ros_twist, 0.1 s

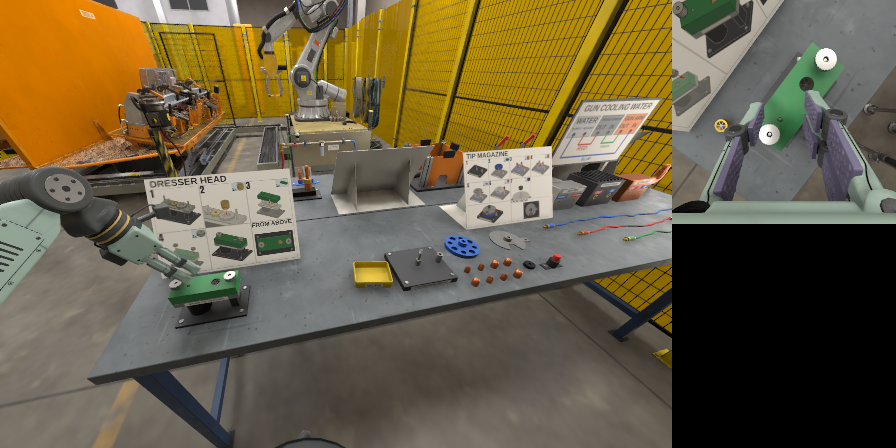R 690 222 158, 22 -34 -92, -83 -55 0, 42. Base. Camera 241 -23 534, 79 -22 -57, -26 -96 0

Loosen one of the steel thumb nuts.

twist: {linear: {x: -0.002, y: 0.009, z: -0.006}, angular: {x: 0.21, y: 0.14, z: -1.12}}
gripper: {position: 0.042}
cmd_vel: {linear: {x: 0.000, y: 0.000}, angular: {z: 0.00}}
